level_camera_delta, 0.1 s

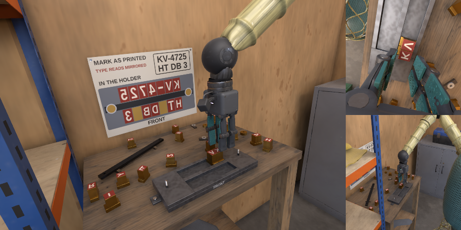R 113 240 442, 0 100 0, -44 0 90, 34. Base. Camera 316, -4 32 95, 99 11 0

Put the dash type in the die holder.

R475491491500512500500 B500500500
